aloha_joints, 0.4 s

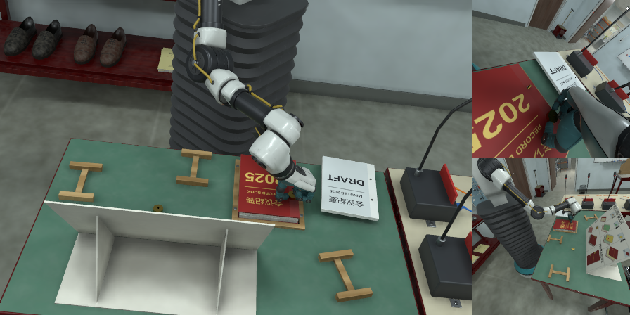R joints 23 25 70 57 -81 -71, 486 -332 23, 0 -1 -100, 48 88 -1, 13, tips 17 28 106, 17 70 109, 6 43 74, -10 40 66, -21 39 60. Torso joints 430. Base. Camera 941 -1207 991, -45 60 -66, 74 67 11
[0.396, 0.436, 1.227, 0.998, -1.421, -1.242, 0.14, 0.017, 0.028, 0.106, 0.017, 0.070, 0.109, 0.006, 0.043, 0.074, -0.010, 0.040, 0.066, -0.021, 0.039, 0.060, 0.430, 0.000, 0.000, 0.000]

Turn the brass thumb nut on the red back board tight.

[0.348, 0.443, 1.294, 0.981, -1.355, -1.097, 0.00, 0.017, 0.031, 0.105, 0.019, 0.061, 0.105, 0.006, 0.043, 0.071, -0.010, 0.040, 0.063, -0.020, 0.039, 0.057, 0.430, 0.000, 0.000, 0.000]
